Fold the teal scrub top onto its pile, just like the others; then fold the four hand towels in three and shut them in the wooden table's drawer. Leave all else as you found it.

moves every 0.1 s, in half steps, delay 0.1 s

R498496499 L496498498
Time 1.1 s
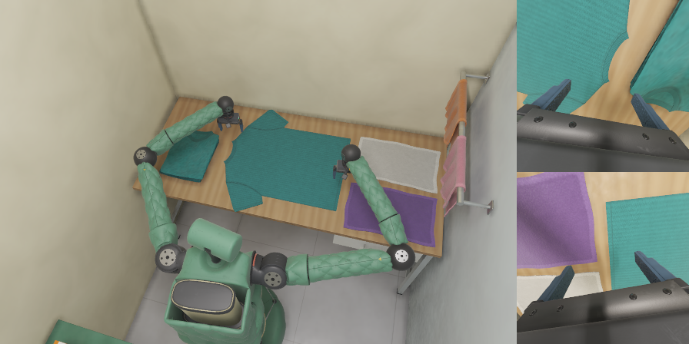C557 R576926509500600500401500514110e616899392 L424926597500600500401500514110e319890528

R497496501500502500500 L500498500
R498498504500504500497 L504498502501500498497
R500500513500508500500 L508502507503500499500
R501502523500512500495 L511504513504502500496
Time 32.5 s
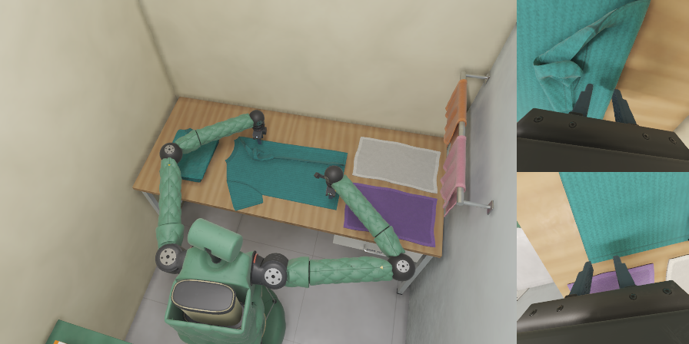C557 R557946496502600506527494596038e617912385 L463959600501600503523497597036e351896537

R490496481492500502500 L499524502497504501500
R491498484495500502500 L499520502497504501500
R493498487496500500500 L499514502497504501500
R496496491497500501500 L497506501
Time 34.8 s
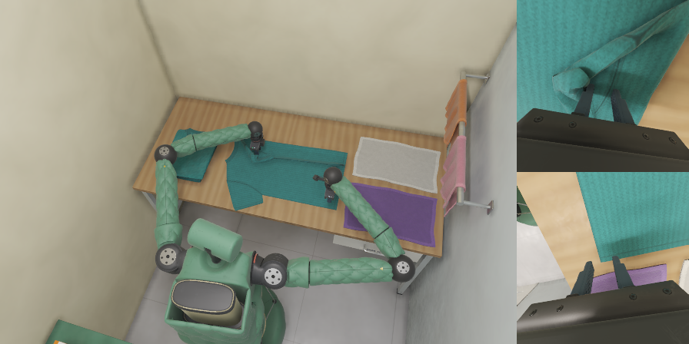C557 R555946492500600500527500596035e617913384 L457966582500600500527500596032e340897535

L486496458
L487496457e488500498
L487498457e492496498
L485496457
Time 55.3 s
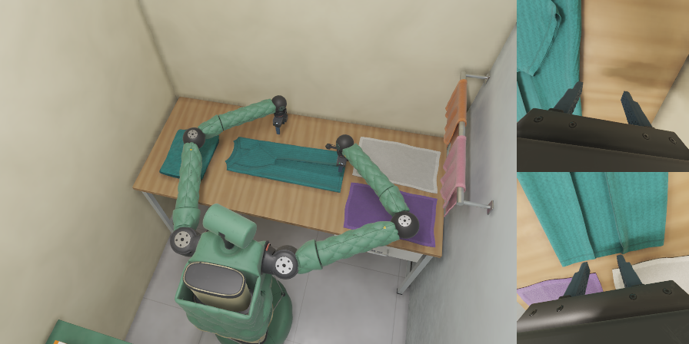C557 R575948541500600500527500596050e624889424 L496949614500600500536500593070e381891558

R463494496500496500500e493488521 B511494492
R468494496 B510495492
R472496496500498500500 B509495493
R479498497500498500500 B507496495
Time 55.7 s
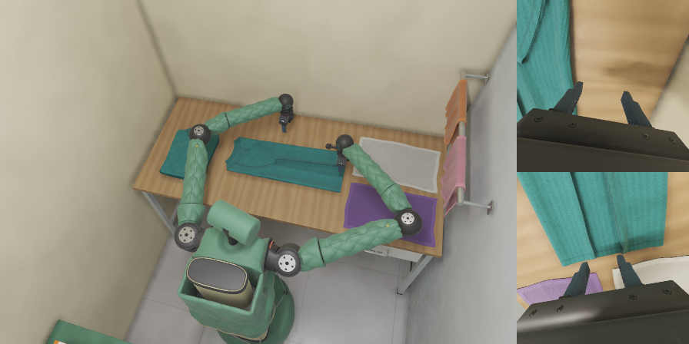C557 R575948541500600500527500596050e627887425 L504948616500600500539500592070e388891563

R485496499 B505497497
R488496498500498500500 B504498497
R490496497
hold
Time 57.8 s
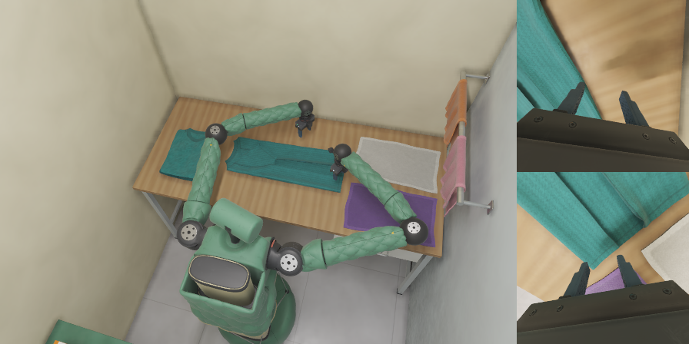C557 R569948525500600500577500563050e631889415 L533950601500600500579500562063e410893563

R488496480500536500500 L549502465501530498497e559516489
R490498481500534500500 L549500465501530498500
R491498484500536500500 L550500463500530500500
R491498488500536500500e498496504 L548498462500528500500
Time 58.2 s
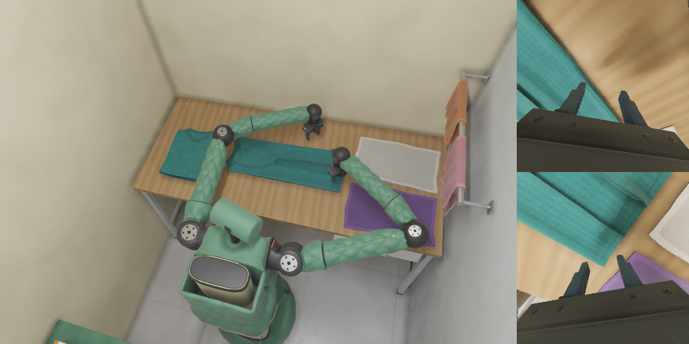C557 R568949521500600500592500540050e632890413 L544951593500600500591500542060e420894561

R491498491500536500500e497492505 L547498464500530500497
R492498493500534500500 L546500466500530500500
R493498496500530500500 L550500463501530498500
R494500499500528500500 L550500463501528498500e563514477
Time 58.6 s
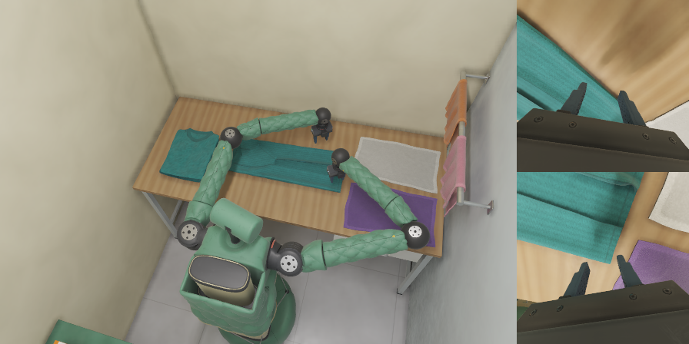C557 R567949520500600500598500519050e631889412 L554951587500600500597500524057e430896558

R494500499500528500500 L550500463500530500497e565512474
R495502497500526500500 L547500464500530500500e565516474
R494502499500526500500 L549500465500530500500e564520471
R496504500500526500500 L547500464501528498500e565518472
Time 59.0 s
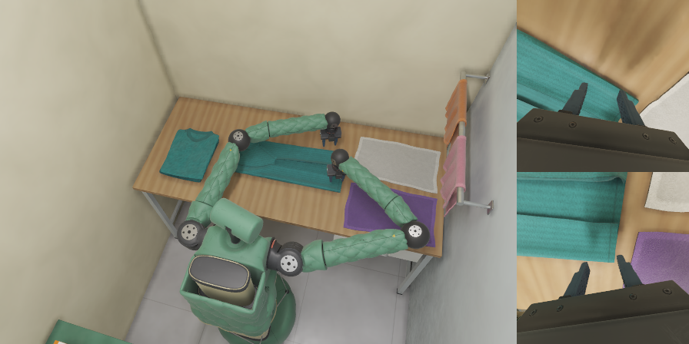C557 R566950520500600500600500499050e631889412 L565952580499600500600501501054e441896553

R496504500500526500500 L550498463501528498497
R496504498500524500500 L543498467500526500500
R496504498500522500500 L539500471500524500500
R496504498500518500500 L530500478501520498500
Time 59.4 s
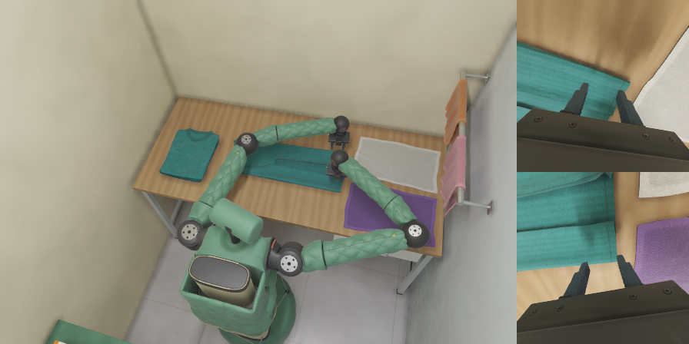C557 R566952520500600500598500481050e631889413 L575952573500600500598500482051e451898548

R496502498500514500500 L521498482501516498500
R496498498500508500500 L513496489500510500500
R496498500501504498500 L507496492
L502496492500502500500
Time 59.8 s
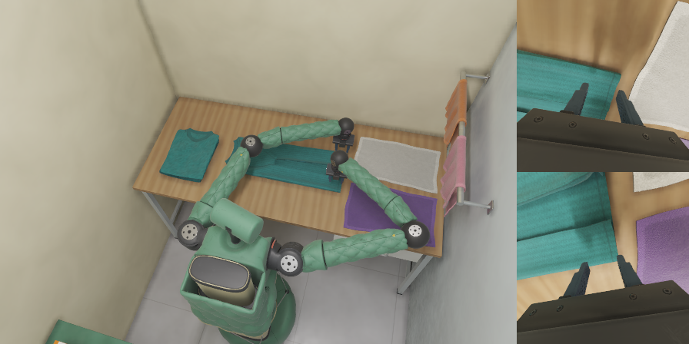C557 R566953520500600500596500473050e631889413 L580953571500600500596500473051e455899546

hold
R498496499
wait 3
R497504496 L498504499
R497512496 L498514499
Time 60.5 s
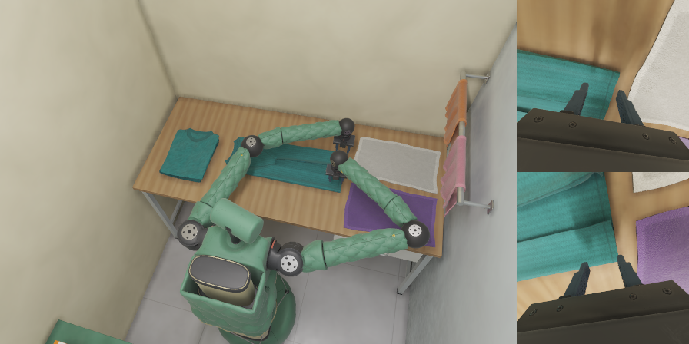C557 R566953520500600500596500473050e631889413 L580953570500600500596500473051e455899546

R498522499 L496524498e515520493
R498528499 L496530498
R496532498e506528510 L498532499
R497534496e505532512 L498532499
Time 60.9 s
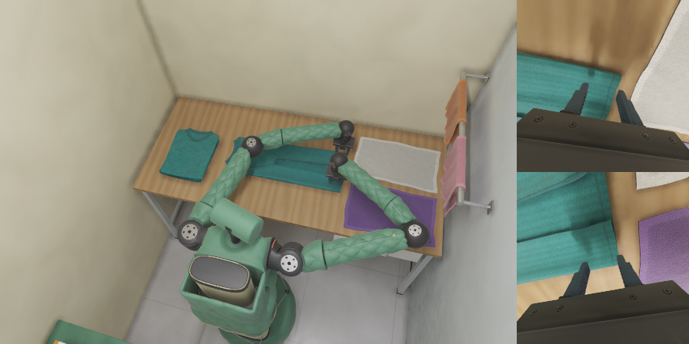C557 R566959520500600500596500473050e632892414 L580960570500600500596500473051e455902547

R497534496 L496532498
R496530498500502500500 L496530498
R496524498 L496524498
R496516498500500500500 L496516498500500500497
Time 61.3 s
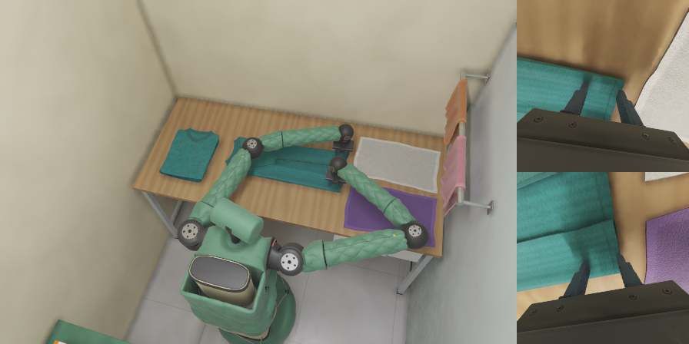C557 R566967520500600500596500473050e633896415 L580967570500600500596500473051e455906547

L496508498500500500509
hold
R498502499 L498502499500500500500
hold
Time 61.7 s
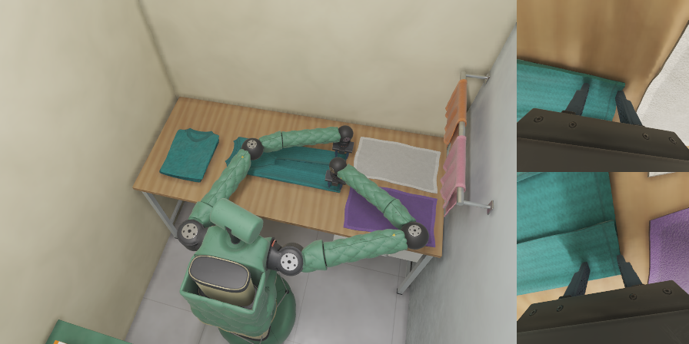C557 R565968520500600500596500473050e633896415 L580968570500600500596500473050e455907547

hold
hold
R496502500500500500493 L496502500500500500493
R493502501500500500490 L493502501500500500490
R491502500 L490502501
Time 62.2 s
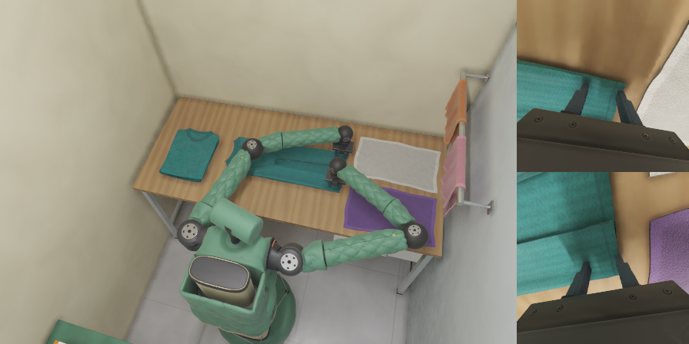C557 R565968520501600500596500473040e633896415 L579968570500600500596500473041e454907548

R491502500499500502490 L490502501
R491502500499500502490 L490500501500500500490
R491502500500500500497 L490502501500500500490
R490502501 L490502501502500501497
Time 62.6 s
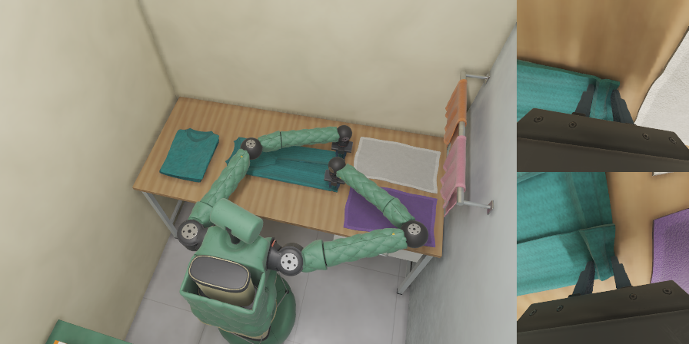C557 R564968520500600500596500473028e632895416 L578968571501600500596499473030e453907549

R490502501500500500493 L490500501502500501490
R491502500 L490502501
R491502500500500500494 L489502503499500502495
R490502501 L489500503
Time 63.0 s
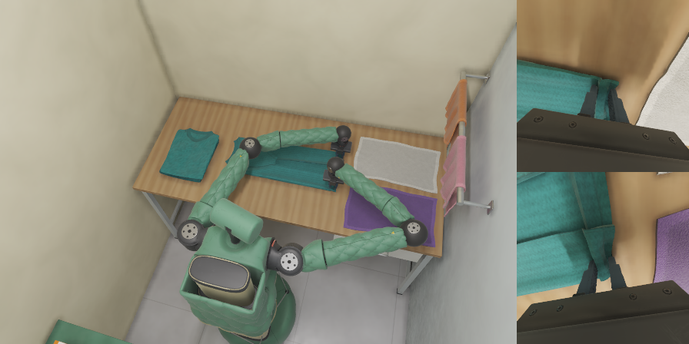C557 R563968521501600500596499473016e632895418 L577968571500600500596500473016e451907549

R490502501501500503494 L490502501500500500494
R491502500 L490502501e507502495
R491502500500500500496 L490500501500500500495e512506495
R491502500 L490500501e509512496
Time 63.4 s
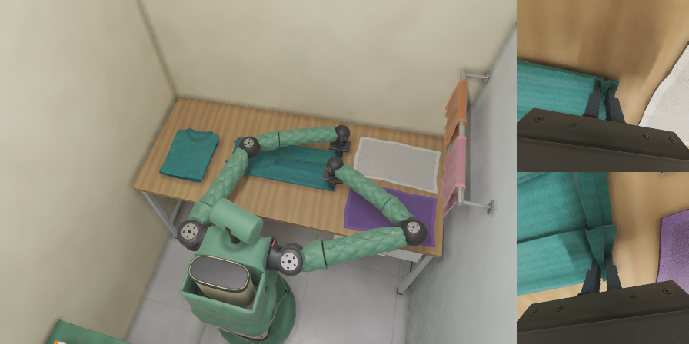C557 R561968521500600500596500473008e632895419 L576968572500600500596500473008e450906550

R490502501 L490502501
R491502500 L490502501
R491502500 L490500501
hold
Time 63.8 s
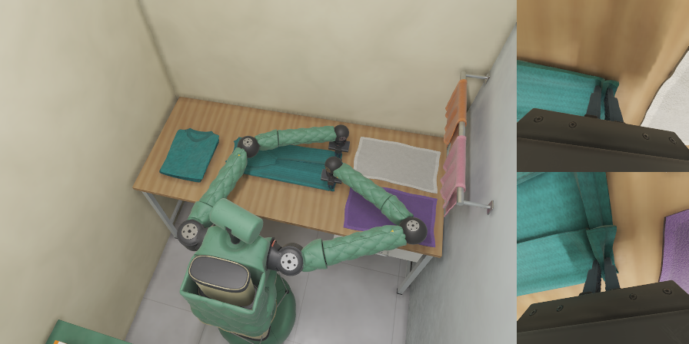C557 R560968521501600500596499473008e632894420 L574968572500600500596499473008e449906551

hold
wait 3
R496498500 L494498499
R496494500 L493494501
R493486501e498494508 L492486502
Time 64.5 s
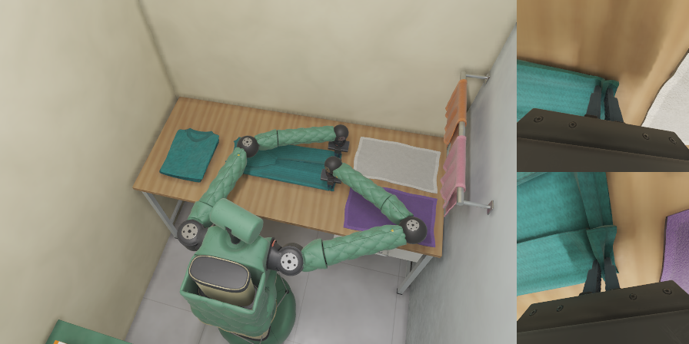C557 R560967522500600500596500473008e632894420 L574967572500600500596500473008e448906551

R490478501e495484509 L490476501
R486468501e493482512 L487468500
R483460502499500497500e496486516 L484462500501500498500
R480452503e494484519 L480452503
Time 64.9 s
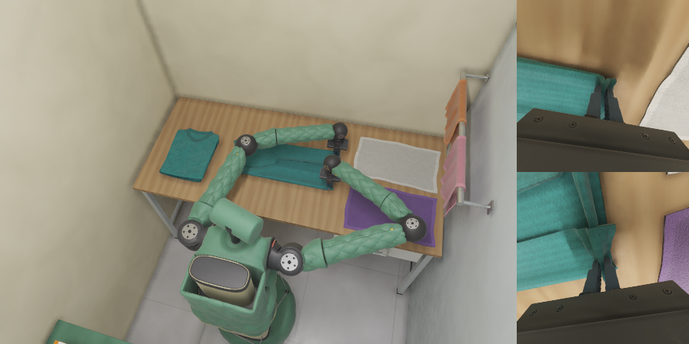C557 R557960522501600500596499473008e630890422 L571961573501600500596499473008e445903552

R477450504e491480520 L477448505499500497500
R474442506498500499500 L472442505
R470436509499500497500 L469436506499500497500
R464432508499500497500 L463430509499500497500e481476506
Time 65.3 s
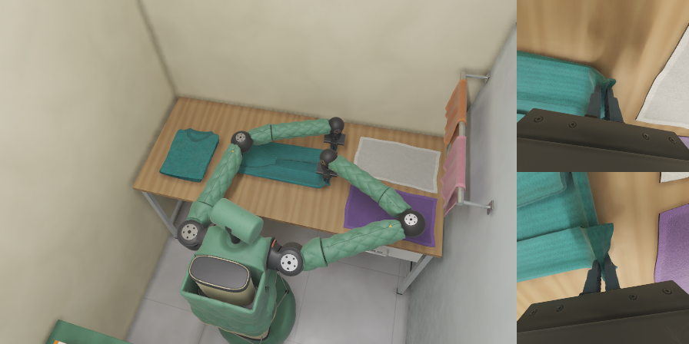C557 R551948524502600499596497472008e628884425 L565948574503600500596497473008e439897554

R458428509499498497500 L458428509497500496500e474472506
R453426511499500497500 L455426512e471476507
R450432512497500496500 L453430511499500497500e468482508
R452432513 L450434512499500497500e464480508
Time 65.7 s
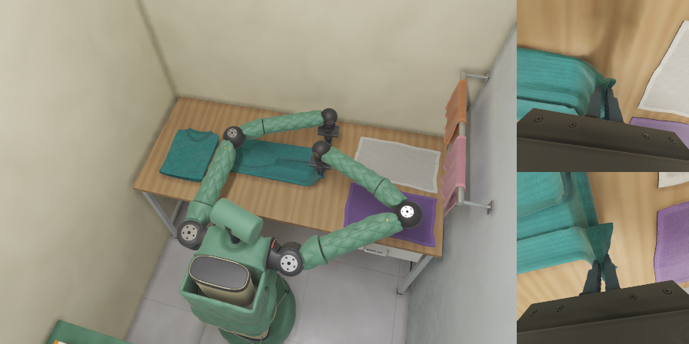C557 R543935526505600498596495473008e623874432 L557935577505600499596495473008e429889556

R449436513499500497500 L448436512499500497500e464482508
R445438513500500496500 L445438513499500497500e461484508
R442444514 L443444512497500496500e460490510
R439446515499500497500 L441444516e458490509
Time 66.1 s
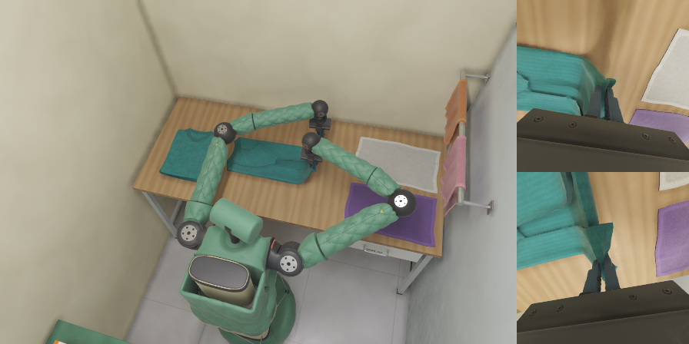C557 R532922529507600498596493473008e616863441 L546922579507600498596492473008e417883559

R441452516499500497500 L441452516499500497500e461492508
R439456517499500497500 L439456517499500497500e457494508
R437460516499500497500 L437460516499500497500e454498509
R437466516499500497500 L437464516499500497500e454500509
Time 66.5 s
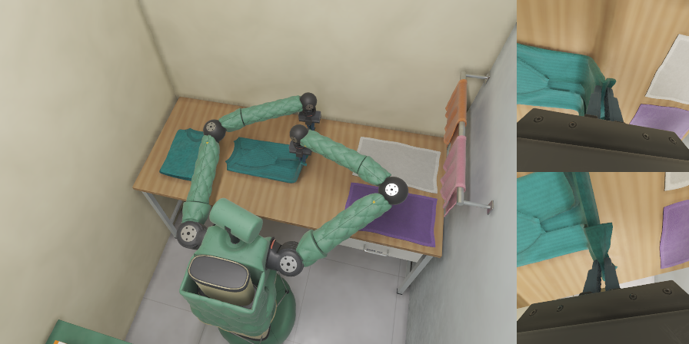C557 R518913533509600497596490473008e607854450 L533913583509600497596490473008e405880560

R437472516499500497500 L434470516499500497500e451504510
R434476516499500497500 L434476516499500497500e450508509
R434480516499500497500 L434480516497500496500e450510509
R434486516499500497500 L434486516e448512508
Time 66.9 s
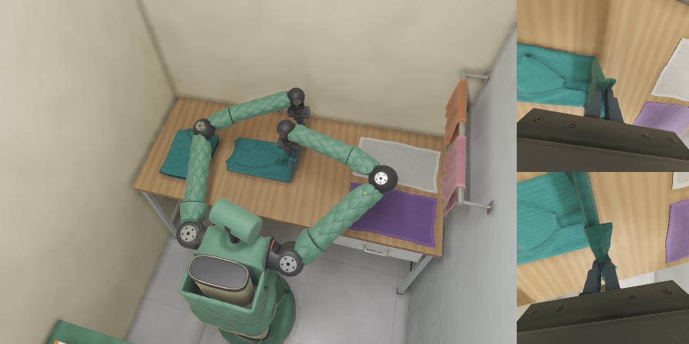C557 R505908536511599497596488473008e597846459 L519908587512599497596488473008e391879562

R433494518499500497500 L434494516499500497500e448516508
R434500516499500497500 L434500516499500497500e448522508
R434502516499500497500 L434502516499500497500e446522507
R434506516500500496500 L434504516499500497500e445520504
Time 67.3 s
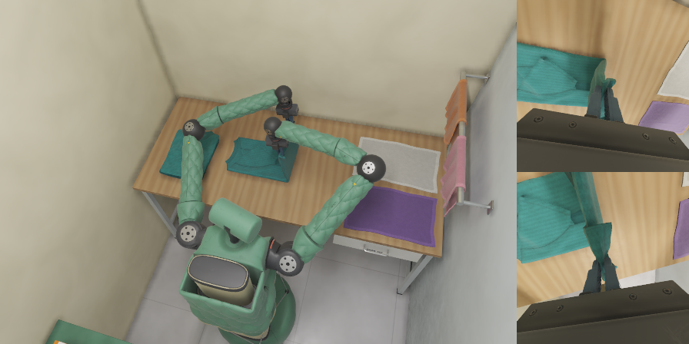C557 R491908540514599496595486473008e585841470 L505908591514599496595486473008e378881562

R434510516 L434508516499500497500
R434516516499500497500 L434516516497500496500
R437520516499500497500e441498557 L437522516
R439528517499500497500 L439528515499500497500
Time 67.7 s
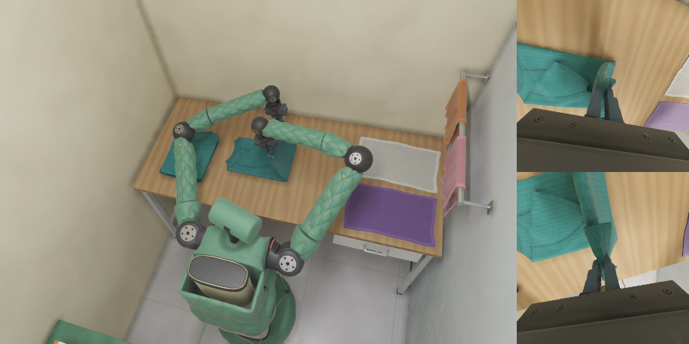C557 R477912544516599495595483473008e573839480 L491912594516599495595483473008e364886562

R441532516499500497500 L442530514499500497500e445534500
R445536513499500497500 L444534515499500497500e446534498
R445540513499500497500 L445540513499500497500e451536498
R448544512 L448546512499500497500e455540498
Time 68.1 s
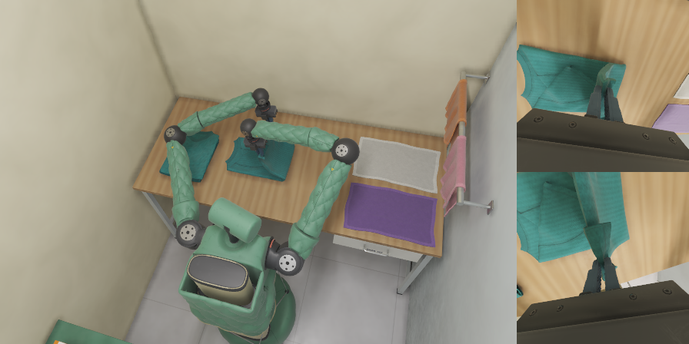C557 R464920548519598494594480473008e561839490 L478920598519598495595481474008e351892561

R450546512501500498500 L452546513499500497500e456540497
R453552511499500497500 L452550513499500497500e456544497
R456552510499500497500 L456552510499500497500e459546496
R458556511499500497500 L458556509499500497500e460544494
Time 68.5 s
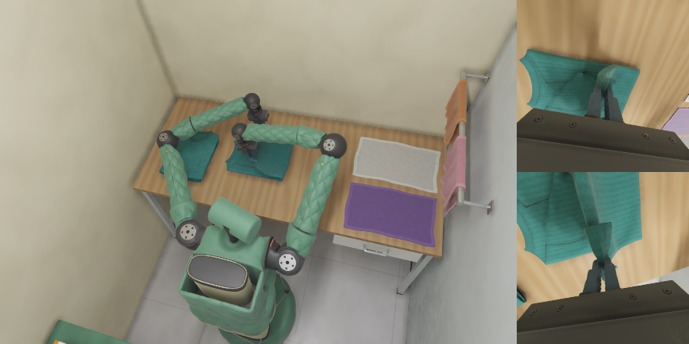C557 R452933551521598493594478473008e550842499 L466933601521598494594478474008e340899559

R461558508 L461558508499500497500e464542494
R467554507501500498500 L466552509499500497500e469540494
R472552505501500498500 L472552505499500497500e475538495
R477544505499500497500 L477544504499500497500
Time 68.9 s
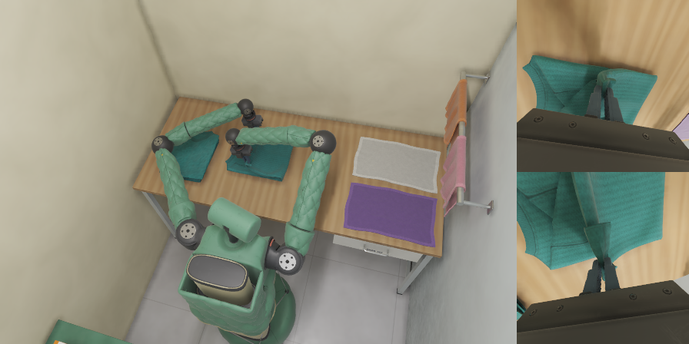C557 R444946553523597493593476474008e541847507 L458946603523597493593476474008e331907557

R479540505 L480540503
R483536502501500498500 L482536504
R487530500 L487530502499500497500
R491522500 L491522500
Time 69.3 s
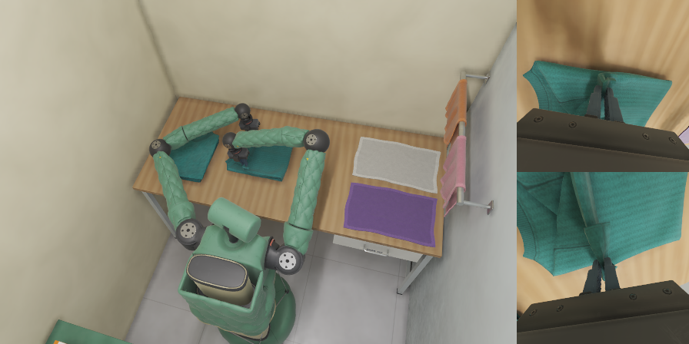C557 R441953554524597493593475473008e535851511 L455954604525597493593474474008e327912556

R493518501 L494516499
R496512500 L496510498
R498506499500500500500 L498506499
hold
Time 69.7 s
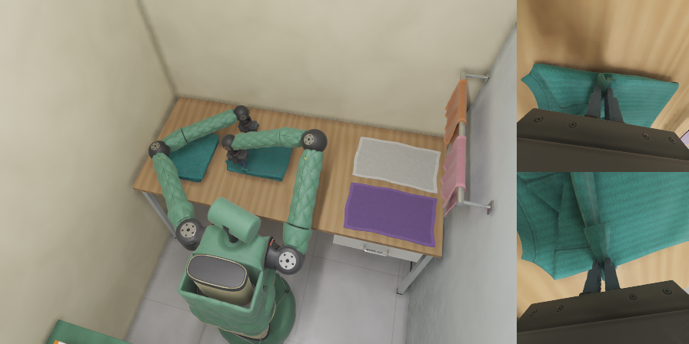C557 R440956554524597493593475474008e534853513 L454956604525597493593474474008e326914556

hold
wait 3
R504498497 L504498497
L505498496
hold
